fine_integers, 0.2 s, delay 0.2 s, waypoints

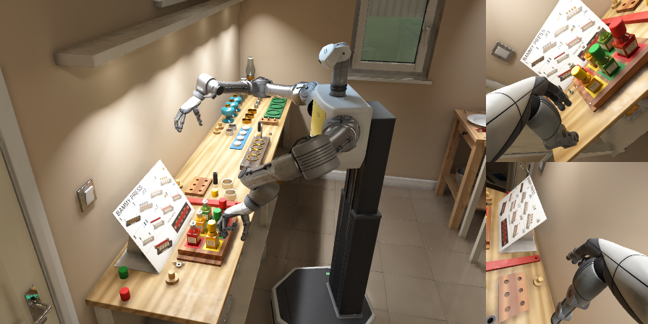R 681 -332 1164, 0 0 -100, 88 48 0, 104, tips 9 -10 133, 25 112 135, 6 113 135, -11 113 131. L 484 341 1013, 7 21 -98, -94 35 1, 52, tips 13 -17 134, 26 -85 136, 6 -85 135, -11 -43 71. Base. Camera 506 1441 1915, -4 -88 -48, -100 5 0
68133,-33212,116408,15961,27053,26,10370,876,-997,13307,2487,11225,13492,650,11269,13534,-1135,11310,13134,48357,34113,101260,-16852,24275,1952,5219,1303,-1656,13369,2568,-8504,13579,643,-8486,13548,-1093,-4347,7136,0,0,0

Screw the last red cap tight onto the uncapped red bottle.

68153,-33348,116388,15974,27061,34,10370,877,-993,13308,2491,11222,13493,655,11266,13535,-1140,11305,13136,50061,37714,96696,-17882,23214,2321,5304,1265,-1640,13449,2569,-8496,13580,642,-8502,13552,-1094,-4298,7063,-13,-27,6
